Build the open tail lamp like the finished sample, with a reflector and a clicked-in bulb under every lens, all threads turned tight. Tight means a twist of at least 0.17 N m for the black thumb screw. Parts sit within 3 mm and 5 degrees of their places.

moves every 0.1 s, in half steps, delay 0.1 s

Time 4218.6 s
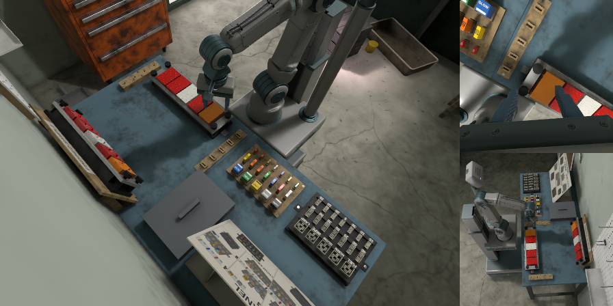C563 R498678386500600500401500512060e568603437

hold
hold
hold
hold
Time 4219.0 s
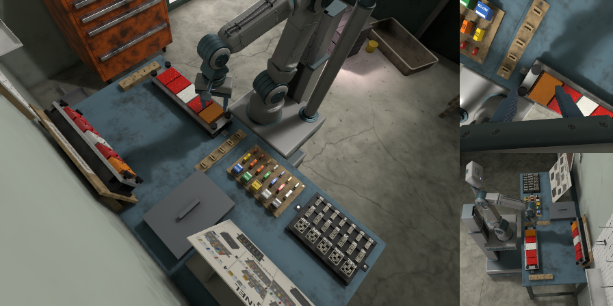C563 R497676385500600500401500512060e567603437

hold
hold
hold
hold
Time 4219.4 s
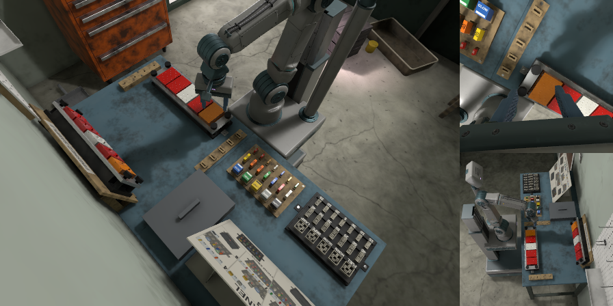C563 R497676385500600500401500512060e567603437

done
